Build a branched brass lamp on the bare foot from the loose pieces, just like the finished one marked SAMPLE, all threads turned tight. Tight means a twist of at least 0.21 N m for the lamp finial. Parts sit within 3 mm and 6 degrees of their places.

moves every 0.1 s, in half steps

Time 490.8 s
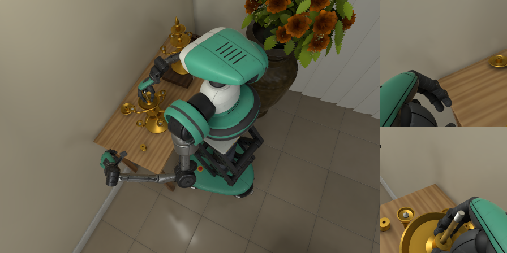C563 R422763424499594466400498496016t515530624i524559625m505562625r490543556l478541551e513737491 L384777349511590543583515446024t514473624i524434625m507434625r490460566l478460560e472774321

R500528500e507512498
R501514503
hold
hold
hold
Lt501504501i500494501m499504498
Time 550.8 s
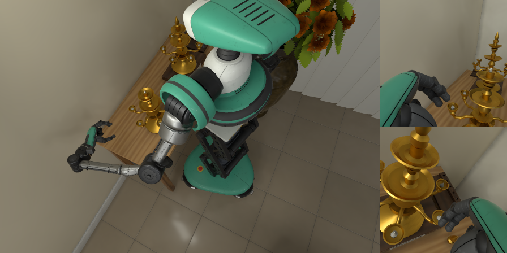C563 R500749511484598487476509597048t515515624i523579625m506579625r490540566l478539560e579732448 L386742369557566548535534413043t515483624i524424626m507425626r490460566l479461560e446718314

R574546579503520497500
R568554579505514497500e525490501
R554568575506504495500
R543580570506496494500
R530592564507486492500
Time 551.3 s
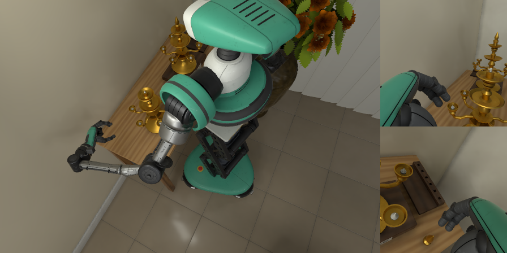C563 R516764531486599491485507599050t515514624i523579625m506580626r490540566l478539560e584730449 L386742369557566548535534413043t515483624i524424626m507425626r490460566l479461560e446718314

R520600558509480490500
R509606551510476488500
R505606545510474488500
R500600540509476490500
R498590533509480492500
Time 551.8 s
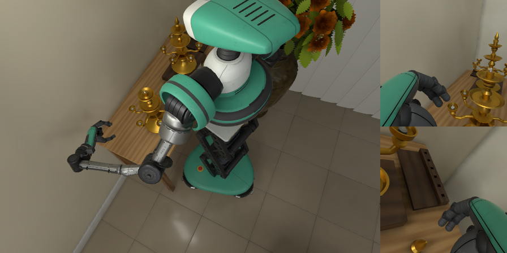C563 R520787544496600496469503595050t515514624i523579625m506580626r490540566l478539560e582728457 L386742369557566548535534413043t515483624i524424626m507425626r490460566l479461560e446718314

R495574524508484494500
R495556517508488496500
R495532509
R495514503
hold
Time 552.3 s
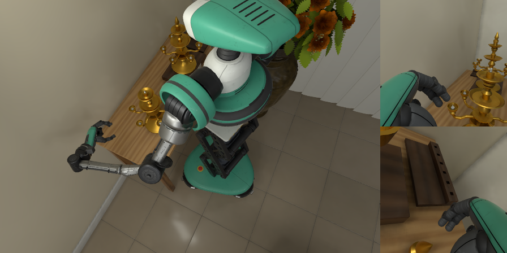C563 R519801549500600500459500591050t515514624i523579625m506580626r490540566l478539560e577728461 L386742370557566548535534413043t515483624i524424626m507425626r490460566l479461560e446718314

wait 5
R498500499
hold
hold
hold
R500518500500492500500
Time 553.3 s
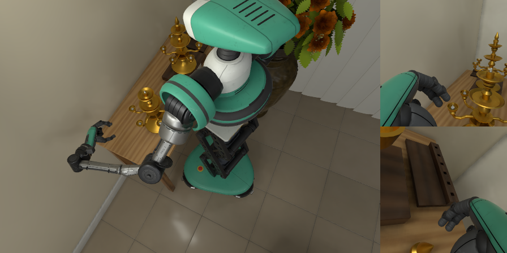C563 R519802549500600500459500591050t515514624i523579625m506580626r490540566l478539560e576728461 L386742369557566548535534413043t515483624i524424626m507425626r490460566l479461560e446718314

R498536499500486500500
R499552497498484499500
R498556499500486500500
R501558498500490500500
R501554498
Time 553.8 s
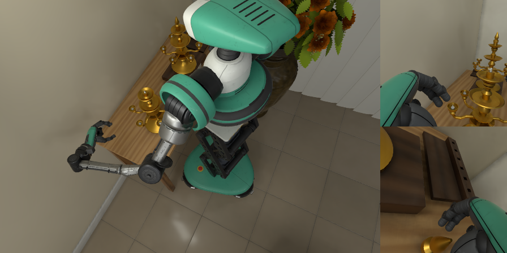C563 R519815549500600500449500586050t515514624i523579625m506580626r490540566l478539560e572727465 L386742370557566548535534413043t515483624i524424626m507425626r490460566l479461560e446718314

R499544497
R498534499
R500518500
hold
R500500500
R500500500
hold
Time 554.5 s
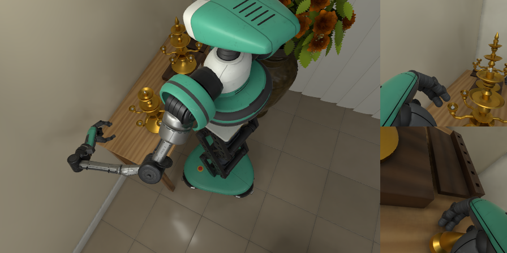C563 R519821549500600500449500586050t515514624i523579625m506580626r490540566l478539560e567727467 L386742369557566548535534413043t515483624i524424626m507425626r490460566l479461560e446718314

Rt500505500i500495500m500495500
hold
Rt500505500m500495500
Rt500504500i500495500m500494500
Rt500504500i500495500m500494500
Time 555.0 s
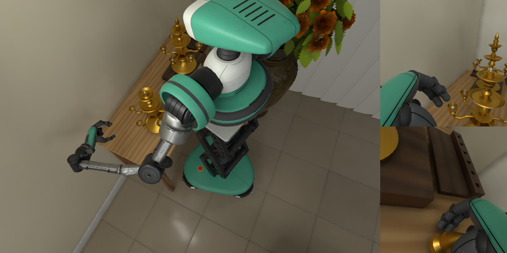C563 R519821549500600500449500586038t515520624i523573625m506573626r490540566l478539560e567727467 L386742369557566548535534413043t515483624i524424626m507425626r490460566l479461560e446718314

Ri500495500m500494500
Rt500504500i500495500m500494500
Rt500504500i500495500m500494500
Rt500499500i500495500m500494500
Ri500495500m500494500
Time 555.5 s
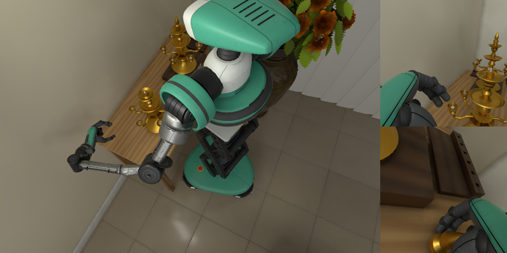C563 R519821549500600500449500586028t515521624i523564625m506564626r490540566l478539560e567727467 L386742369557566548535534413043t515483624i524424626m507425626r490460566l479461560e446718314

Ri500495500m500499499
Ri500495500
Rt500502500i500499500m500498499
Rt501510498i500497498m500494498r500500499l501500499
Rt501517496i499494497m500491497r500500497l501500497
Rt501517496i499493497
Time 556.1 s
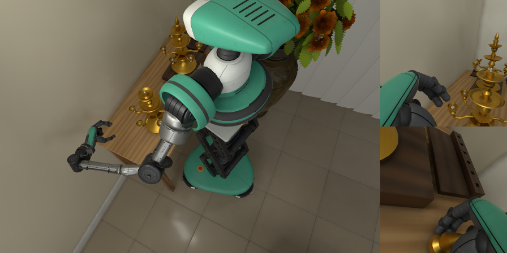C563 R519821549500600500449500586025t515522624i524562625m507563625r490540565l479539559e567727467 L386742369557566548535534413043t515483624i524424626m507425626r490460566l479461560e446718314

R500496500m499491497r500500497
R500490500i499492498r500500497l501500497
R500482500t501516497r500500497
R500474500r500500497
R502470501r500500497l500500498
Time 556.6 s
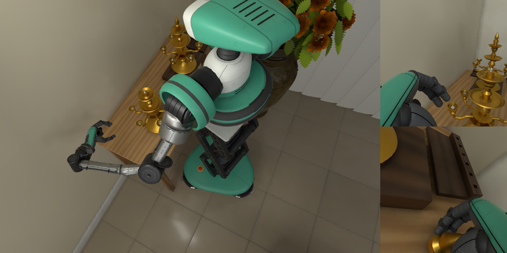C563 R519819548500600500449500586024t515523624i524561625m506562626r490540561l480539555e569727466 L386742370557566548535533413043t515483624i524424626m507425626r490460566l479461560e446718314

R499464502t501517496m500490496l500500498
R500466500t501519495i498493498m500488495r500501497l500500498
R499470502t501520494i498493497m500487494l500501498
R502480501i499495498
Rr499501499
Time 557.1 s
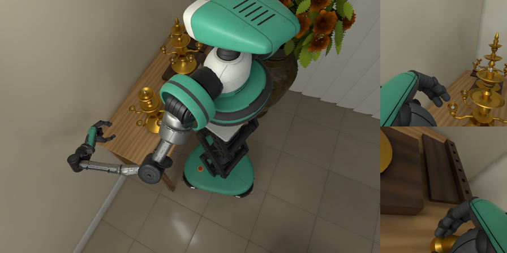C563 R519812549500600500449500586021t516524624i523558624m506563626r491541557l479540552e574727465 L386742370557566548535534413043t515483624i524424626m507425626r490460566l479461560e446718314

R501496498
Rt500519495r499501499l500501499
hold
hold
Rm499486493r500502499l500501500
hold
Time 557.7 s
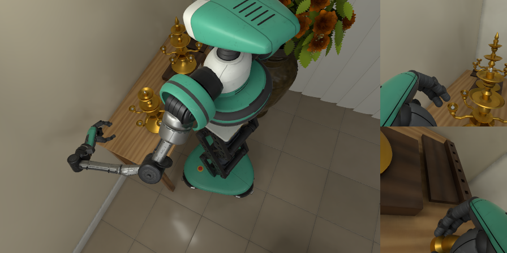C563 R519811549500600500449500586021t516524624i524558624m506563626r490543556l478542551e574727465 L386742370557566548535534413043t515483624i524424626m507425626r490460566l479461560e446718314

hold
R499488502
R500478500
R501468496502500501500
R504464487504500501500
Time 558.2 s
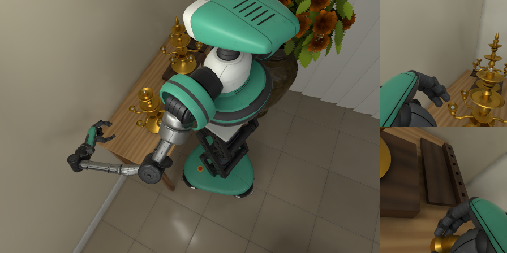C563 R518807548500600500449499586021t516524624i523558624m506563626r490543556l478542551e576727464 L386742370557566548535533413043t515483624i524424626m507425626r490460566l479461560e446718314

R506460475508500502500
R505460462510500503500
R506464447510500503500
R504466439510498503500t499519495i499496499
R502474425508494500500
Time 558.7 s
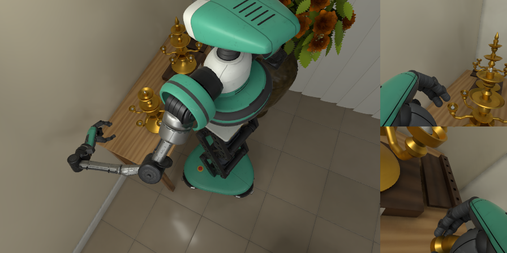C563 R520798536497600509448491585021t516524624i523558624m506563626r490543556l478542551e586728452 L386742370557566548535534413043t515483624i524424626m507425626r490460566l479461560e446718314

R499480416508490500500
R495484406507488498500
R489482400508484496500
R481476398506482494500
R474472400504478493500
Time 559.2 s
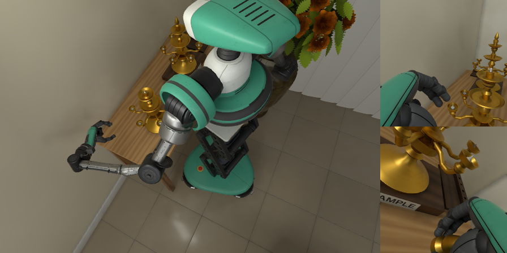C563 R517793512499599515437488577021t515524624i523558624m506563626r490543556l478542551e595727434 L386742369557566548535534413043t515483624i524424626m507425626r490460566l479461560e446718314

R464466405502476492500
R457460409502472492500
R451456416502470494500t498520495i499497499m499485493
R445454420500470494500
R440452425499468496500e506496523
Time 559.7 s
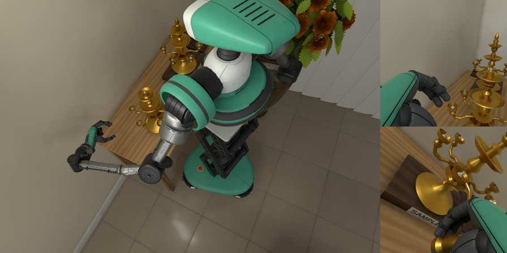C563 R507784492501599517422490561021t515524624i523558624m505563626r490543556l478542551e599724428 L386742369557566548535534413043t515483624i524424626m507425626r490460566l479461560e446718314

R434450429499466496500e498500533
R432448435499464496500e491506543
R430448436497464497500
R427448440497462497500t499519495i500498499
R423446443497462497500
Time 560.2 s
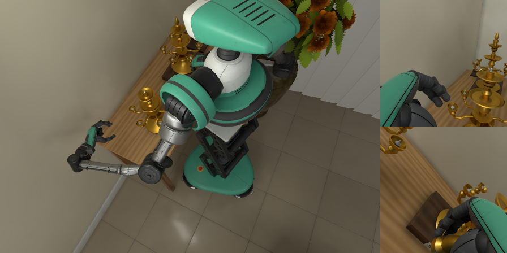C563 R490772475499599517406494535021t514524624i523558624m505563626r490543556l478542551e595726438 L386742370557566548535534413043t515483624i524424626m507425626r490460566l479461560e446718314

R422444447494460498500
R424446449494460498500
R424446449494460498500
R424446449494460498500m500484492
R425444452494460498500
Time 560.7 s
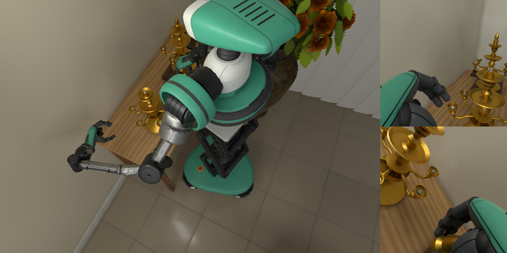C563 R471759462497599513400497501021t514524624i523559624m505563626r490543556l478542551e578731451 L386742370557566548535533413043t515483624i524424626m507425626r490460566l479461560e446718314

R425444452494460498500
R425446452494460498500
R425446452494460498500
R426446450494460498500e392494517
R426444448494460498500
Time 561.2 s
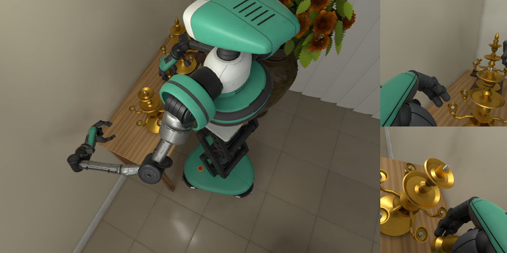C563 R453746449496600508405499467021t514524624i523558624m505563626r490543556l478542551e553732459 L386742370557567548535533413043t515483624i524424626m507425626r490460566l479461560e446718314

R427444446495460496500e390472523
R428446448495462496500e396452545
R432450450495466496500e406440553
R437454453495470496500e414436547
R444460458497472497500e422436535
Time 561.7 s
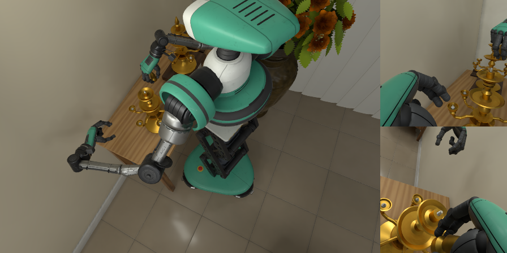C563 R434733435499600503422501437021t514524624i523558624m505563626r490543556l478542551e527720468 L386742370557566548535533413043t515483624i524424626m507425626r490460566l479461560e446718314

R447466461496476499500e430444516
R452476466496478499500
R459484471496480499500
R465494477498482499500
R472500483497486501500
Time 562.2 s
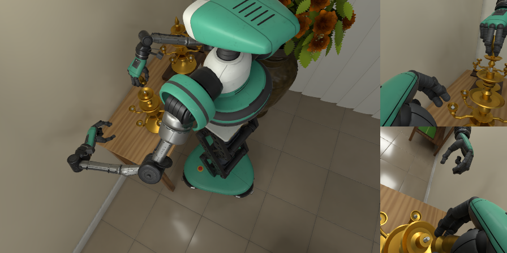C563 R423729427501600501435501424021t514524624i523558624m505563626r490543556l478542551e512710467 L386742369557566548535534413043t515483624i524424626m507425626r490460566l479461560e446718314

R478506489497488501500
R485506493499492502500
R492504498499496502500
hold
hold
